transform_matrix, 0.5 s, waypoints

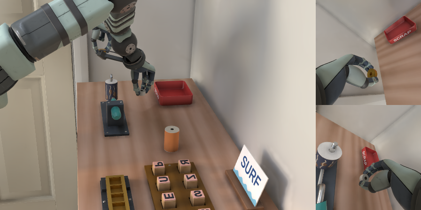R 537 -19 898, 0 -1 -100, 92 38 0, 18, tips 13 24 104, 20 54 105, 6 55 105, -8 36 48. L 524 226 959, 0 0 -100, -100 -8 0, 23, tips 13 -21 105, 20 -55 105, 6 -57 105, -9 -36 47. Base. Camera -70 -1038 1415, 50 75 -43, 84 -54 3
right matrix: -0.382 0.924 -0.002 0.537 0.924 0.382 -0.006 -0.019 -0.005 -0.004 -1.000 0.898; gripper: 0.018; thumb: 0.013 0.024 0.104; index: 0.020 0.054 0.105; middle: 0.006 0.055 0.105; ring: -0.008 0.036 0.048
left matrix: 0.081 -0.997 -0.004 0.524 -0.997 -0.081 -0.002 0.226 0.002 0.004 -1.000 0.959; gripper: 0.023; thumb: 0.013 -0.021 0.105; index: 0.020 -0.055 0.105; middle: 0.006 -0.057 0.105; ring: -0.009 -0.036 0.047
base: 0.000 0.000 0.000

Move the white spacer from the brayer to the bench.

right matrix: -0.361 0.933 0.006 0.545 0.933 0.361 -0.005 -0.030 -0.007 0.003 -1.000 0.835; gripper: 0.004; thumb: 0.014 0.032 0.102; index: 0.019 0.051 0.104; middle: 0.005 0.051 0.104; ring: -0.008 0.034 0.049
left matrix: 0.096 -0.995 -0.004 0.524 -0.995 -0.096 -0.005 0.227 0.005 0.004 -1.000 0.958; gripper: 0.008; thumb: 0.014 -0.035 0.101; index: 0.019 -0.049 0.103; middle: 0.004 -0.047 0.102; ring: -0.009 -0.035 0.048
base: 0.000 0.000 -0.001
